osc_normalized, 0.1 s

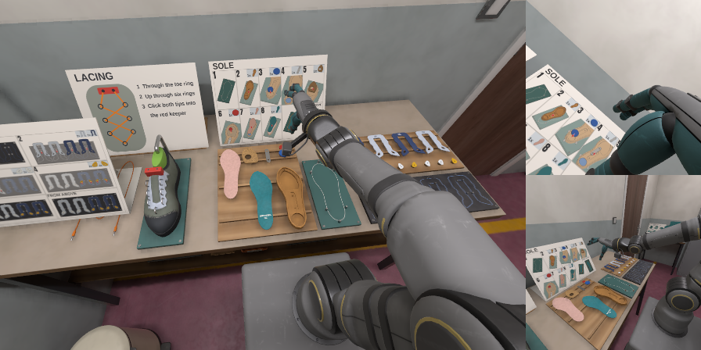R 475 25 281, 66 14 -74, 75 3 66, 81, tips 13 -10 103, 18 89 104, 3 90 105. Base. Camera 12 150 647, 59 -7 -80, -12 -99 0

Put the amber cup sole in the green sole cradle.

[-0.010, 0.007, -0.064, -0.193, -0.024, 0.150, -1.00, 0.000, 0.000, 0.000, 0.000, 0.000, 0.000, 0.000, 0.000, 0.000, 0.000, 0.000, 0.000]
